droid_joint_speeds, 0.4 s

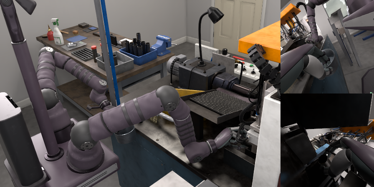R joints 23 56 -3 102 -3 -88 -39, 695 -509 75, 71 -61 -37, 52 9 85, 32, tips 15 18 139, 24 65 141, 6 65 140, -9 34 60, -22 34 53. L joints 63 52 55 134 0 24 -96, 356 82 5, -10 -43 -90, -16 90 -41, 0, tips 16 -35 139, 21 -49 140, 5 -44 138, -12 -45 136, -27 -53 120. Torso joints 582. Camera -284 -1085 986, 50 71 -50, 78 -62 -9

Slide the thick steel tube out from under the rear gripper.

[-0.11, -0.06, -0.07, 0.18, -0.04, 0.03, -0.15, 0.85, 0.000, 0.000, 0.000, 0.000, 0.000, 0.000, 0.000, 0.000, 0.000, 0.000, 0.005, -0.004, -0.003, 0.002, -0.004, 0.00, 0.00, 0.00, 0.00, 0.00, 0.00, 0.00, 1.00, 0.000, 0.000, 0.000, 0.000, 0.000, 0.000, 0.000, 0.000, 0.000, 0.000, 0.000, 0.000, 0.000, 0.000, 0.000, 0.000]
